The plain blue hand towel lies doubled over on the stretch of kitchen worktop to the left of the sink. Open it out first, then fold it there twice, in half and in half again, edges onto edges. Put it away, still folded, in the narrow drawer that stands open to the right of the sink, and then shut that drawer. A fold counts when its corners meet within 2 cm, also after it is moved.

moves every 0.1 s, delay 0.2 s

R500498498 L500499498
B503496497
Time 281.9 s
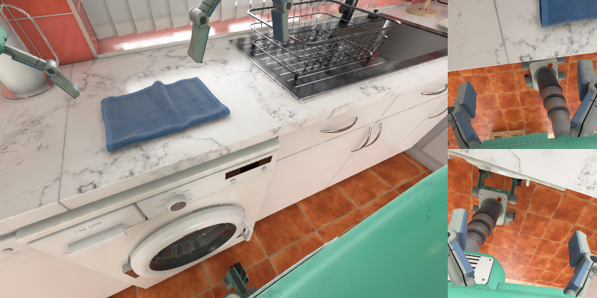C549 R507529324500600500588500548116e591472323 L427544312500600500588500548116e428456234

B512486490
R500499500 B521474482
L503499505 B527466477
B526466477
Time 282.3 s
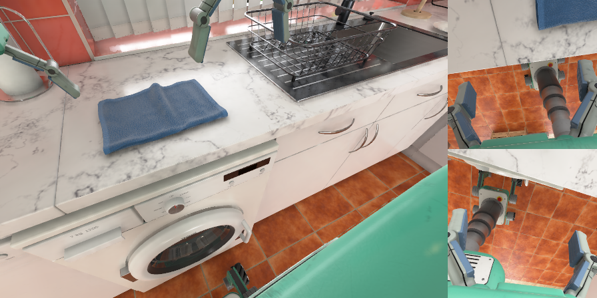C548 R507528324501600501587499548116e592473325 L427544312500600501588499548116e430456234

B520475483
L502497496 B510489492
hold
hold
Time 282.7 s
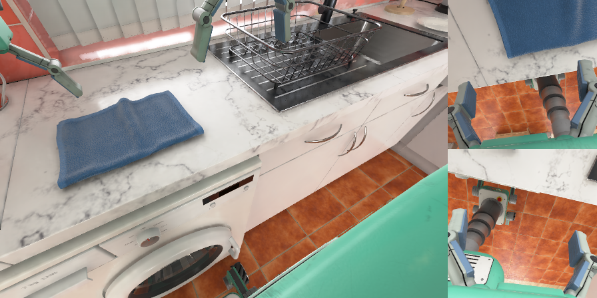C549 R507529324499600499588501548116e590473321 L427544312499600499588501548116e427456231

hold
hold
hold
hold
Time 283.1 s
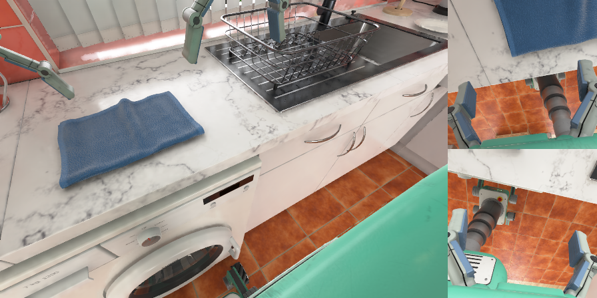C548 R505528323501600500587499549116e590471323 L425545311501600500587499548116e428455233

hold
hold
hold
R496499498500500500497 L497499498500500500495 B500500500
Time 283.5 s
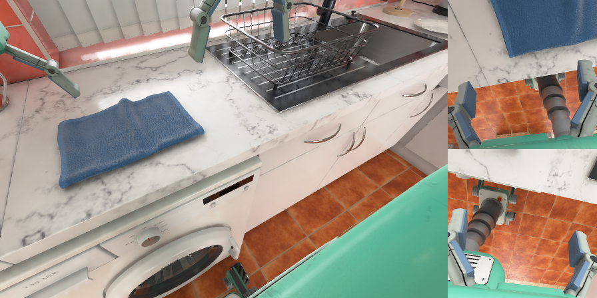C549 R507529324500600500588500548116e591473323 L427544312500600500588500548116e428456234

R489502502501500500500 L494500501501500500500
R480506508503500501491 L491502505503500501486
R469511515504500502500 L486505510504499502500
R461515518505499503485 L482506513505499503476
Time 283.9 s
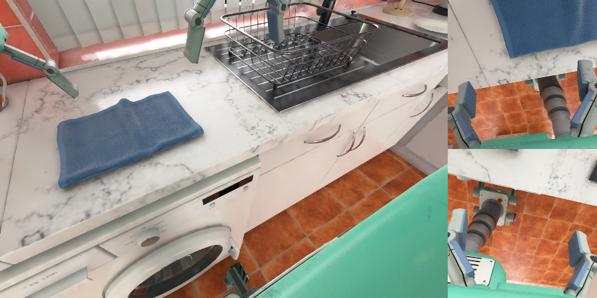C549 R504529325500600500588500548116e590472324 L426545313500600501588500548116e428456234

R457516519506499503500e462503511 L480506514505500503500
R456516519506499503493 L481506514506500503491
R456516519505500504500 L481506514506499503500
R457515520506499504494 L481505514506499503491
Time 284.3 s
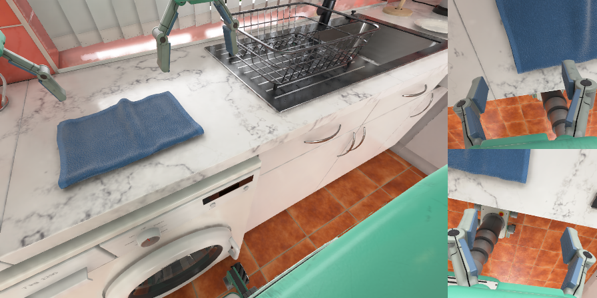C549 R489536333497600507587499549097e577471326 L419548319496600507587500549088e427457237

R458516520506499504500e462509508 L481505514505499503500
R457516520506499504494e461512508 L481506514505500503490
R456516520506500504500e460513506 L481506514506500503500
R457515520506500504494e460514503 L481506514506499503491
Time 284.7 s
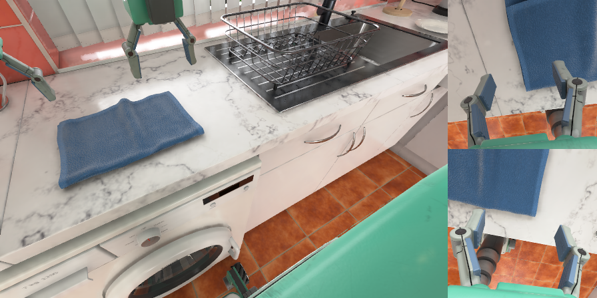C549 R469544343492599515586500550082e557475330 L410551326491598515587500550065e425460241

R457515519506499504500e460516503 L482505514506499503500
R457515520506499504494e460518502 L482506514506499503490
R457516521506499503500e460520501 L481506514506499503500
R458517521506500503496e460522500 L481507514505500503494
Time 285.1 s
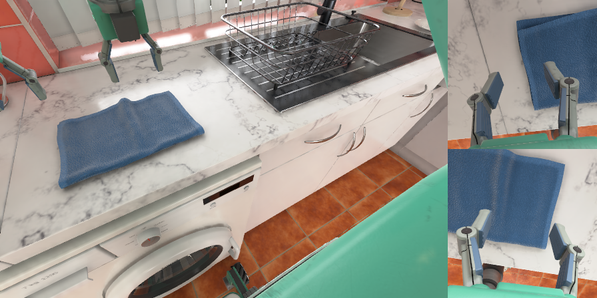C549 R451551351487597522586500551070e541480331 L402554332487597523586500551047e423463245

R460518522505500503500e462526500 L481509517505500503500
R465519523504499503500e466528501 L482512519504500503500
R475519521503499502500e475527502 L487515518
R487515516502500502500 L491513515
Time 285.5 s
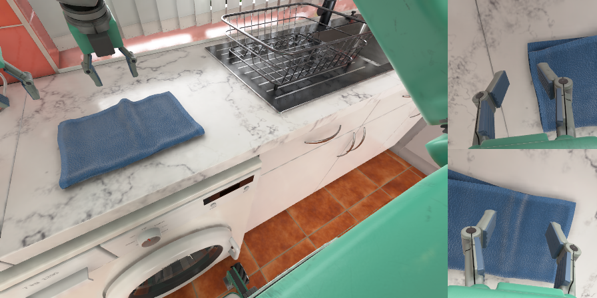C549 R437558359484595527586499551066e529487330 L396558339484595528586499551041e421466248

R496507508 L497507508
R500500503 L500500502
hold
R502498499
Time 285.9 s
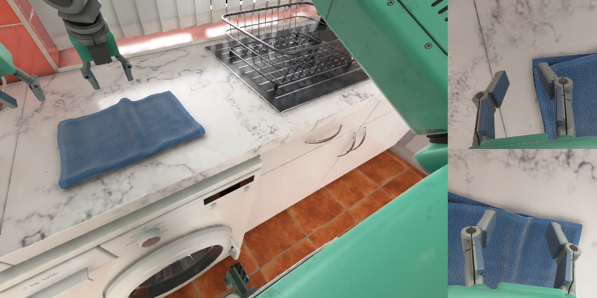C549 R431564365483594529586500551066e523494331 L392563344483594529586500551041e419472253

hold
hold
R502498499 L502498498
R502497498 L502497498
R502497498
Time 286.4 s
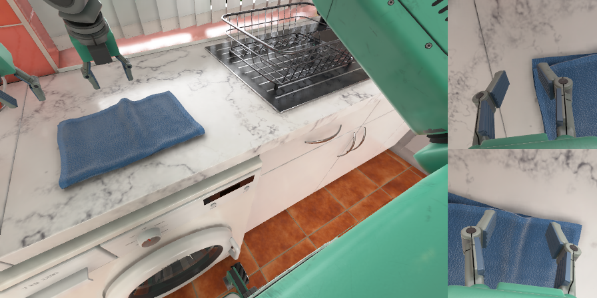C549 R432563365482594529586500551066e523494331 L392562344483594529586500551041e419472253

hold
hold
R502508499
R502519497 L501498499
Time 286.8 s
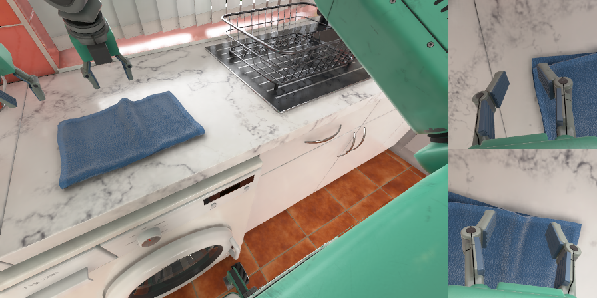C549 R432563365482594529586500551066e523494331 L392562344483594529586500551041e419471253

R503529497
R502531497e494516506
R501526497e494516506
R501519498
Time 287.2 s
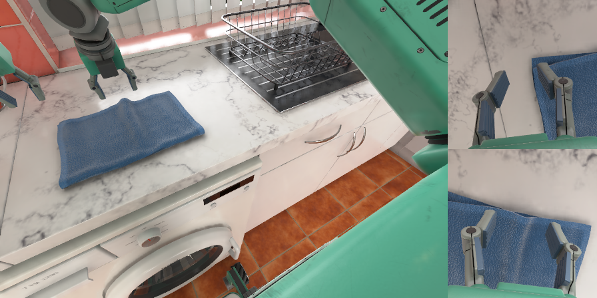C549 R432574364483594529586500551066e522497332 L392562344483594529586500551041e419471253

R501509499
hold
hold
hold
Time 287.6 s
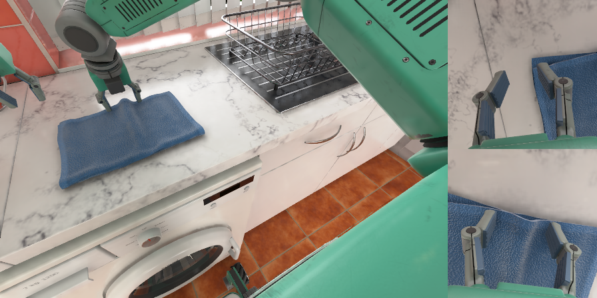C549 R432580364482594529586500551066e521500333 L392562343483594529586500551041e419471253

hold
R501498499500500500460
R501498499500500500460
R501499499500500500460
R501499499500500500460
R501499499500500500460
R501498499500500500490
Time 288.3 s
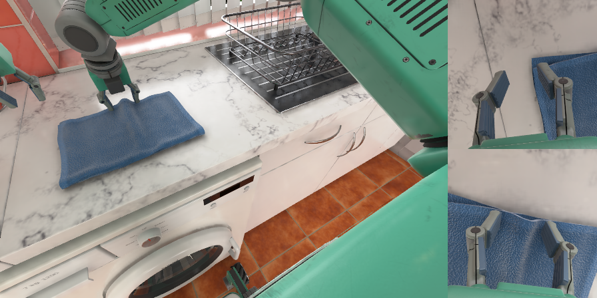C549 R432580364483594529586500551031e521500333 L392562344483594529586500551041e419471253

R501498499500500500490
R501498499500500500495
R502497498
R504489494500500500492
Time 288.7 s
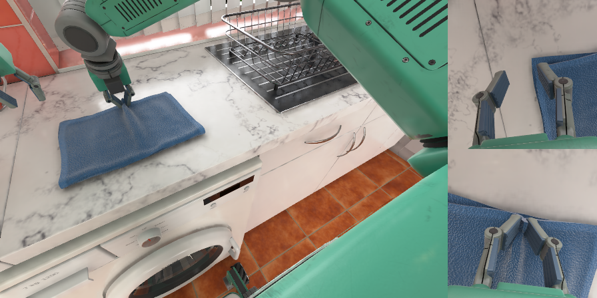C549 R432579364483594529586500551012e521500333 L392562344483594529586500551041e419471253

R508479489500500500492
R512468482
R515463475500500500495e516476494
R518467469496501498500e516481496
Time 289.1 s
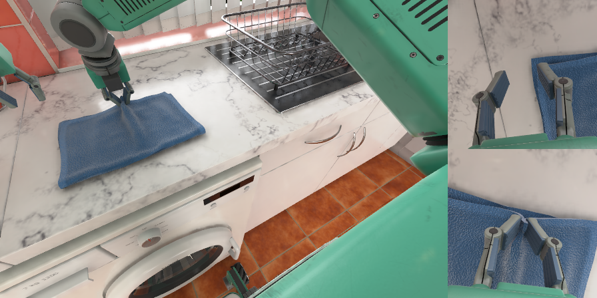C549 R434574361483594529586500552006e524494331 L392562343483594529586500551041e419471253

R521478465491500495500e513488499
R522490464487500492500e509497503
R523501462485500491500e506503506
R523513463488500492500e505506507 L501499499
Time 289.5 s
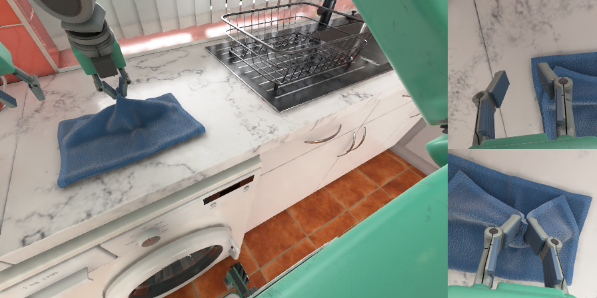C549 R440563350486596524586500551006e530487330 L392562344483594529586500551041e419471253

R521520466492500495500
R516521473
R511516482
R506509491
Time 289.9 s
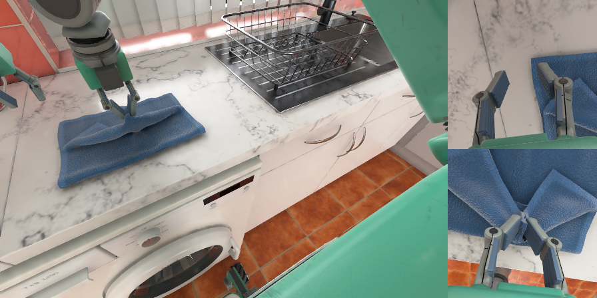C549 R449568336495599509586499551006e533487331 L392562343483594529586500551041e419471253

hold
hold
hold
hold
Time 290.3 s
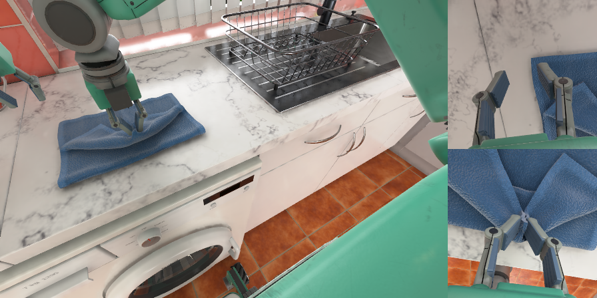C549 R452572331496600508586499551006e533486332 L392562344483594529586500551041e419471253

hold
R500499499
hold
R500499499
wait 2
R500498499500500500540
R500498499500500500540
R501498499500500500540
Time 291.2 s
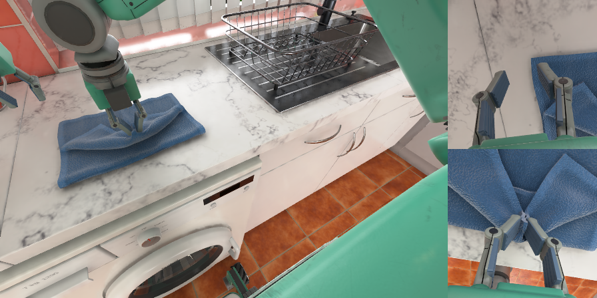C549 R452573331496600508586500551006e533487332 L392562344483594529586500551041e419471253

R501499499500500500540
R501499500500500500528
hold
R501498499
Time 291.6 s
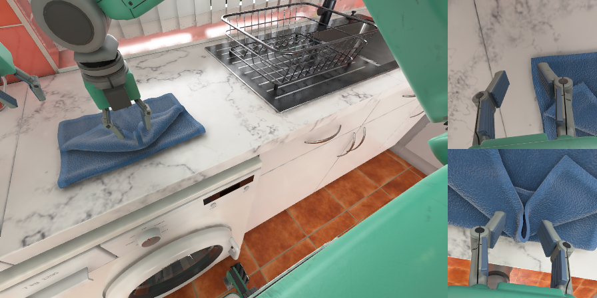C549 R451573331496600508586499551046e533487331 L392562344483594529586500551041e419471253

hold
R502492500
R503481503
R504468509e511495501 L502498499
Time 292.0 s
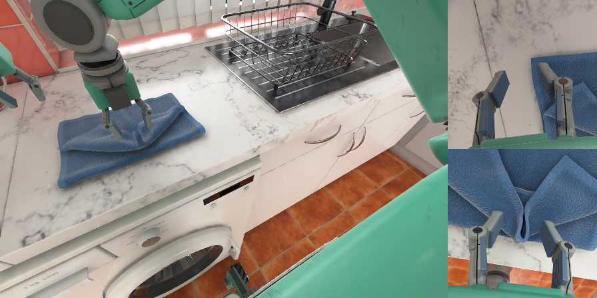C549 R452572331496600508586499551050e533487331 L392562344483594529586500551041e419471253

R505458515e513494501 L503498500
R505463527502500501496e513496502 L507499502
R503480541506500504500e510501505 L511500503
R501498551509500505494e506508509 L514500504
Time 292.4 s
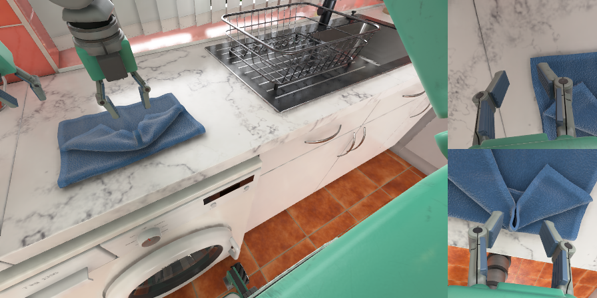C549 R453557338495600509586500551050e538483331 L393562344483594529586500551041e420472254

R499507555510500506500e503513511 L515500506
R498511554509500505495e501515511 L515500506
R499512554509500505500e500517511 L516500505
R499510548509500505500e499515510 L514498504
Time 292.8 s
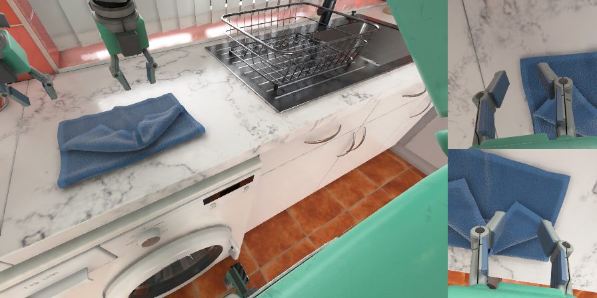C549 R453558357489598519586500551042e541485334 L398563346483594529586500551041e422472255

R499507536507500504500e499513508 L511499503
R499504521505500503500 L506498501
L503499499
R500499500
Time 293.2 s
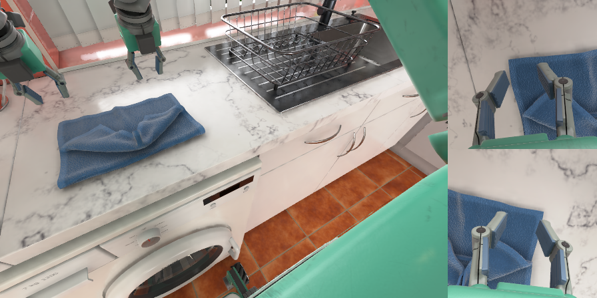C549 R452563375483594529586500551042e541491338 L403563348482594529586500551041e426473257

hold
hold
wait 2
R499498498 L498498498
hold
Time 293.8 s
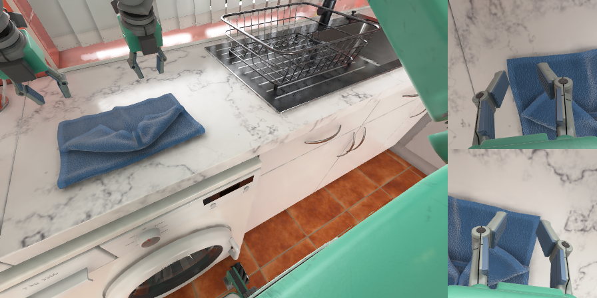C549 R452563376482594530586500551041e541491338 L404563348483594529586500551041e426473257

hold
R500499498
hold
R500501498 L500502498
R502515496500501500500 L499516499
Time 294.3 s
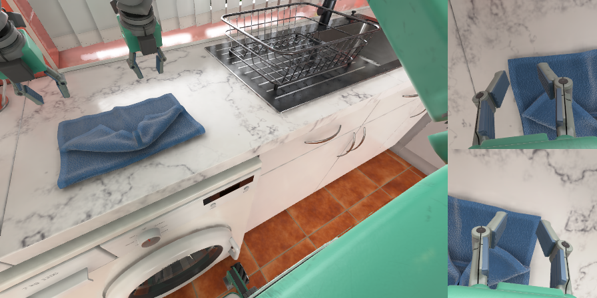C549 R452563376482594530586500551042e541491338 L403563348483594529586500551041e426473257

R503532495 L499532500500501500500
R504541494500501500500e494517507 L499541501
R504540494500501500500e494518507 L498540501501502500500
R504528495500501500500 L499529500
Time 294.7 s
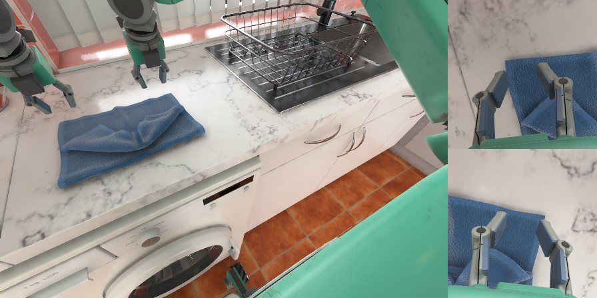C549 R453574374483594530586500550042e540494339 L403574348483594529586500550041e425477261

R502515497 L500515499
R500504498 L500504498
R500501498500500500497 L500501498
R500501499500500500508
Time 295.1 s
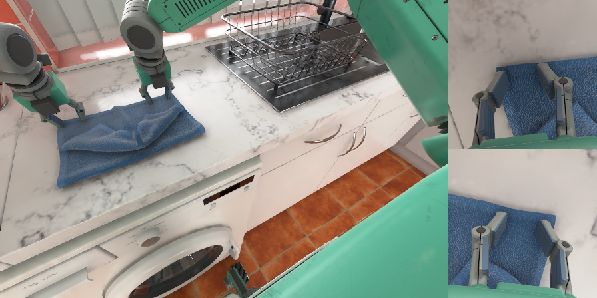C549 R454582374483594530587500550042e539496340 L402582349483594530587500549041e424481264

hold
hold
hold
hold
hold
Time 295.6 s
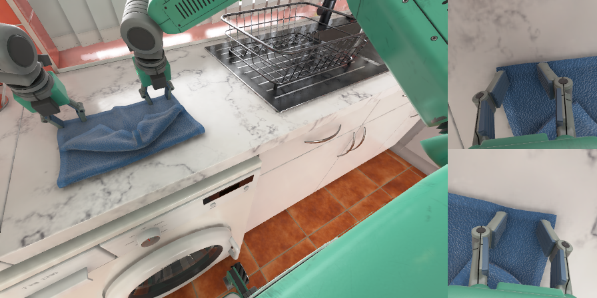C549 R453582374483594530587500550042e539496340 L402582349483594530587500549041e424481264

R500500499499500500510
hold
R500500500500500500490
L500501498
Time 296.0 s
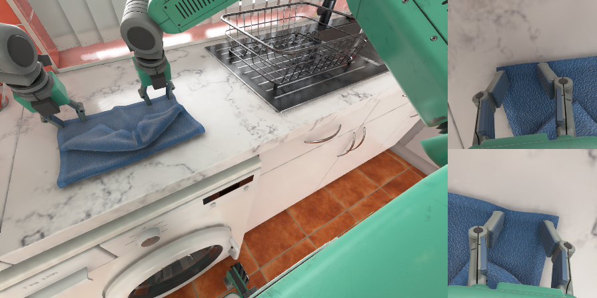C549 R453582374483594529587500550049e539497341 L402582349483594530587500549041e424481264

hold
R500500499
R500501499
R500502499
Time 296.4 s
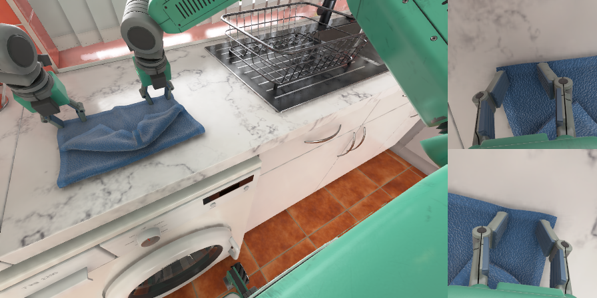C549 R453582374483594530587500550039e539497340 L402582349483594530587500549041e424481264

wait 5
R500502499500500499490 L500501499499500500490
R500502499500500499490 L500501499499500500490
R500502499500500500490 L500501498500500500490
L500501498500500499490
R501502500500500499490 L500501499500500499490
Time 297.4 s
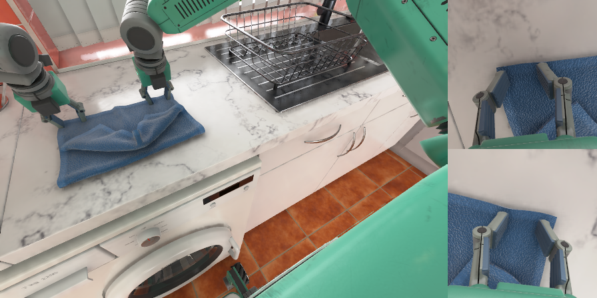C549 R453582374483594530587500550039e538497340 L402582349483594530587500549033e424481264

R501502500500501499490 L500501499500500500490
R501502499500501499490 L500501499500500500490
R501502499500500500490 L500501498499499500490
R501501500500500500492 L500501498499499500491
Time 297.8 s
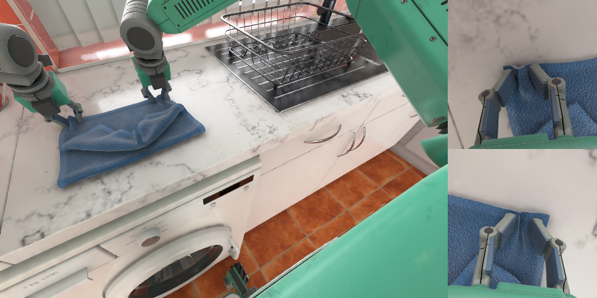C549 R453582374483594530587500549017e538497340 L403582349483594531587500549019e424481264

R502501500500500499494 L499501498500500500494
L499501498500500500495
hold
hold
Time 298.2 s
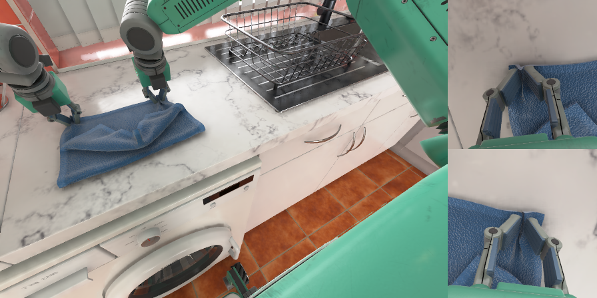C549 R453583373483594530587500550007e538497340 L403582349483594530587500549006e424481264

hold
L499500498500500500490
hold
R503495498 L500494496
R505484494 L502483492
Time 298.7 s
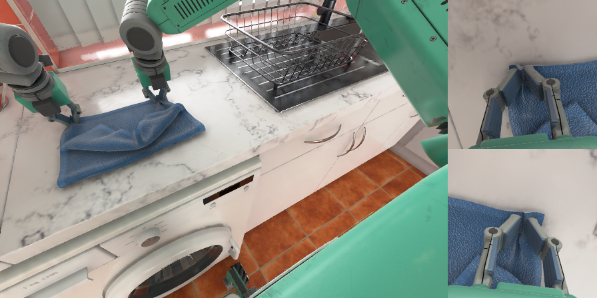C549 R453583373483594530587500550007e538497340 L403582349483594531587499549005e424481264

R508468488e512485496 L505468486
R512454482501500501500e518476493 L509455480501500501500
R515448477503500501500e522470488 L512448475502500502500
R516448474506500502500e523467484 L514448471504500503500
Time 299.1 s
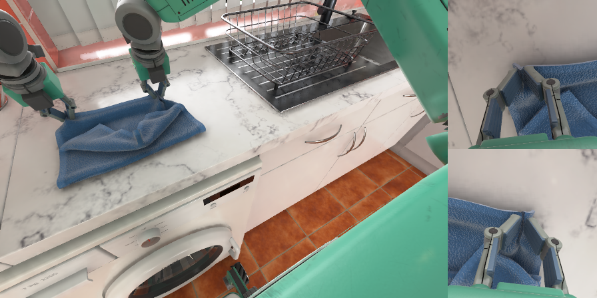C549 R456573369483594530587500550007e543490338 L405572344483594531587499549005e427473257

R517450472507501503500e524468481 L515450470506500504500
R517451472507501504500e525469479 L515451469507500504500
R517451472507500503500e525471478 L516451469506500504500
R517450472507500503500e525473477 L516451469506500504500
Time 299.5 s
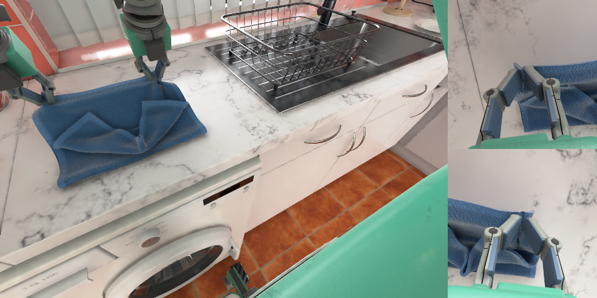C549 R461555360479590537587500549007e551479332 L411555335479590538587499549005e434462245

R516455475506500503500e523477478 L514455472506500504500
R513463479505501502500e518483482 L511463476505500503500e506486464
R511469483505501501500e515487485 L509470480504500502500e477489468
R509470483505500501500 L508472481503500502500e451492469
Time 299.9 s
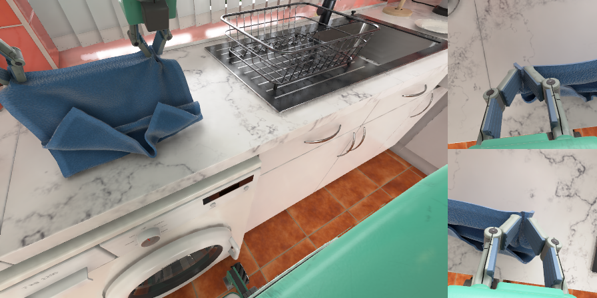C549 R467537350474585545587501550007e561468323 L417537324475585546587500549005e443452227

R511464479505500502500 L510465477504500503500e436497466
R514455474506501503500 L512456472506499504500e435502464
R517451470507501503500e525489481 L514450469508499504500e442507466
R517450470508500503500e524499494 L515449469508500504500e453509470
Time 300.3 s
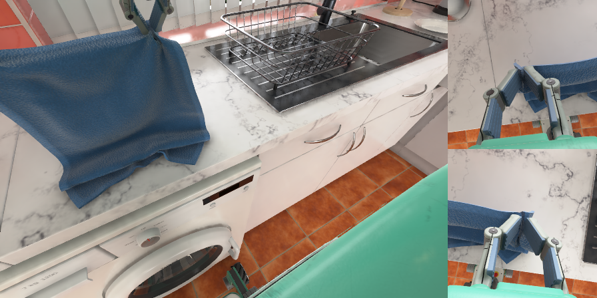C549 R471524342471581551587500549007e568462316 L422524316472582550588500548005e429448212

R517451472507500504500e521506506 L515450470507500505500e462510475
R517451474507501504500e517506505 L515451471507499505500e471509480
R518451473507501503500e513503501 L516451471507499504500e477509483
R518450471507500503500e510501499 L517451469507500504500e482508486
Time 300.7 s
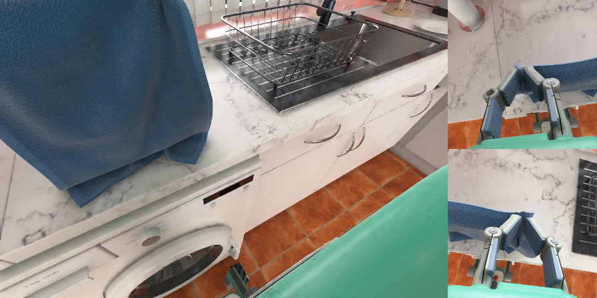C548 R478502330466573559587500549007e580461313 L429502303467573560588499548005e406452197

R518450471507500504500e508500498 L516451469507500505500e486506489
R517452473507501504500e504500499 L515453471507500505500e491504491
R515461478506501503500e502498496 L512461476505499503500e495503494
R511472484505501501500e502496494 L509472482504499502500e498501497
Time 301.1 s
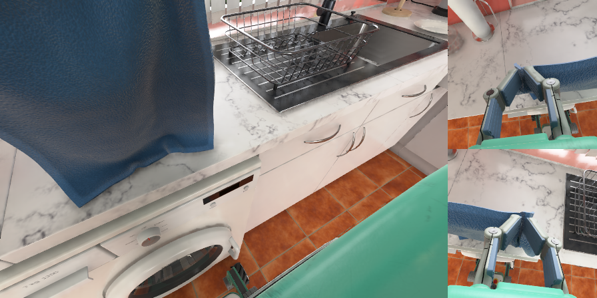C548 R484485320463566565587501549007e583461312 L435486293464566566588500548005e401454193

R506484492 L504484490e499501499
R503493497501500500500
hold
hold
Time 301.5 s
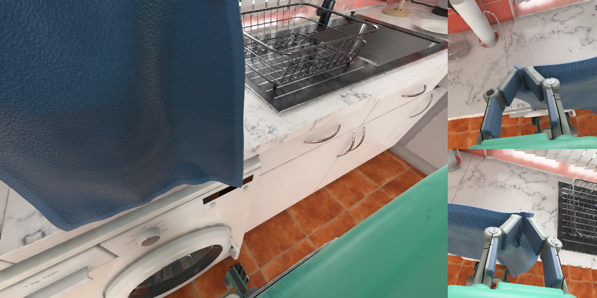C548 R487476315462562569587500548007e583460311 L439476288463562569588499548005e400455191

hold
hold
hold
hold
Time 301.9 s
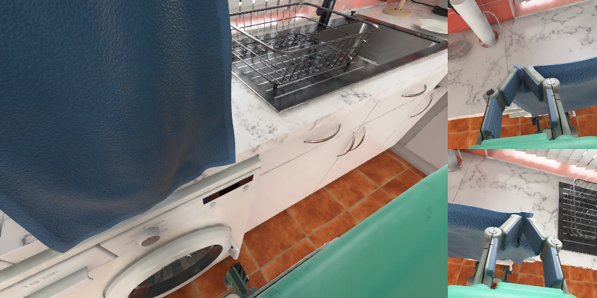C548 R487476315462562569587500549007e584460310 L438476288463562569588499548005e400455191

hold
hold
hold
hold
